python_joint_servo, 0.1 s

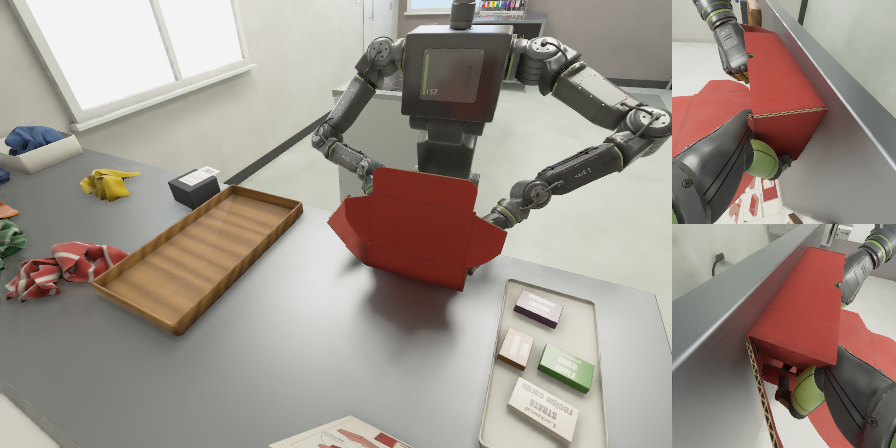R joints 31 30 -55 102 6 -35 -33, 561 -64 895, 87 -15 -47, 16 99 -2, 0, tips 16 36 107, 19 49 108, 6 46 62, -10 43 56, -22 41 51. L joints 61 51 -89 99 35 -16 -23, 557 152 889, 75 4 -66, -8 100 -3, 7, tips 13 -38 123, 21 -59 124, 4 -60 124, -13 -61 121, -27 -62 109. Torso joints 468. Base. Camera 1168 131 1450, -71 -36 -60, -41 91 -6
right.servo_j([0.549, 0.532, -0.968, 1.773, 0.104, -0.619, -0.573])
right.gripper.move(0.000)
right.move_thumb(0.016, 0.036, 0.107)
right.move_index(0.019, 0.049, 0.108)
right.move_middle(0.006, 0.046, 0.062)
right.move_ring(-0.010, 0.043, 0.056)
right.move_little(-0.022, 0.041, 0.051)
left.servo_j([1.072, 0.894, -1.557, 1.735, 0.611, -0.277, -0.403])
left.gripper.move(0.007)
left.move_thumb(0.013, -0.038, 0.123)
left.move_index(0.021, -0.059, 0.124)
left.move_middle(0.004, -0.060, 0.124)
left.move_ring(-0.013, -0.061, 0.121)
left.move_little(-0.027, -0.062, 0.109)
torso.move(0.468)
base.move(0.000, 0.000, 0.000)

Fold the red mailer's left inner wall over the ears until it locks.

right.servo_j([0.528, 0.522, -0.966, 1.750, 0.075, -0.603, -0.568])
right.move_thumb(0.020, 0.056, 0.093)
right.move_index(0.024, 0.032, 0.093)
right.move_middle(0.007, 0.045, 0.063)
right.move_ring(-0.010, 0.042, 0.056)
right.move_little(-0.021, 0.041, 0.051)
left.servo_j([1.054, 0.881, -1.536, 1.740, 0.563, -0.314, -0.413])
left.gripper.move(0.000)
left.move_thumb(0.013, -0.040, 0.122)
left.move_index(0.022, -0.059, 0.124)
left.move_little(-0.027, -0.064, 0.109)
